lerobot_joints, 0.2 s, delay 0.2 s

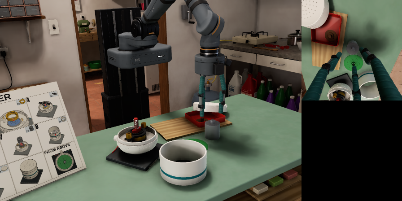R joints 1 -5 45 92 -14 50 32, 627 29 116, 0 -1 -100, 65 76 -1, 70. Torso joints 861. Camera 1381 -589 499, -84 43 -33, 47 88 -6
{"j1.pos": 0.8, "j2.pos": -5.3, "j3.pos": 44.8, "j4.pos": 92.2, "j5.pos": -13.6, "j6.pos": 50.2, "j7.pos": 32.5, "grip.pos": 55, "t1.pos": 861.4}

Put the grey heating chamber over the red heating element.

{"j1.pos": -0.1, "j2.pos": -6.2, "j3.pos": 47.9, "j4.pos": 92.0, "j5.pos": -12.2, "j6.pos": 46.3, "j7.pos": 31.5, "grip.pos": 55, "t1.pos": 861.4}
